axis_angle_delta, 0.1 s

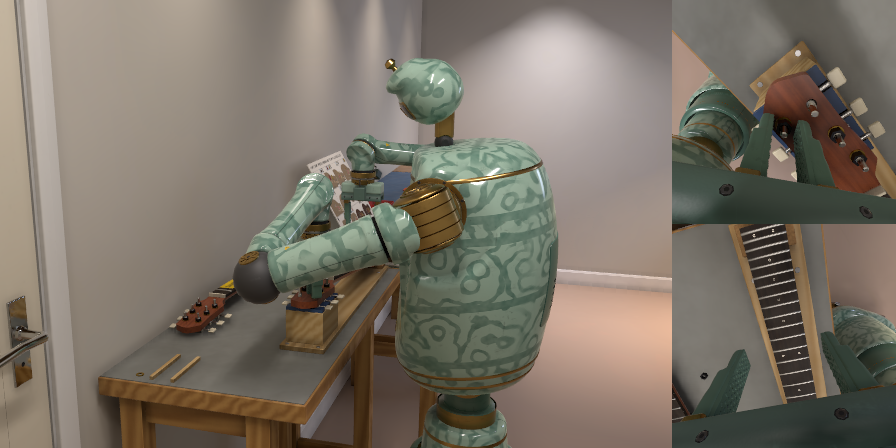R 339 -470 162, 0 0 -100, -100 1 0, 70. L 332 25 127, 0 0 -100, 60 -80 0, 21. Base. Camera -90 1447 606, 25 -94 -22, -97 -26 1

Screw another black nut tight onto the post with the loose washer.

right position: 0.0 0.0 0.0
left position: -0.1 0.0 -0.1; rotation: 0.07 0.02 1.00 4.8; gripper: 2.3
base: 0.0 0.0 0.0
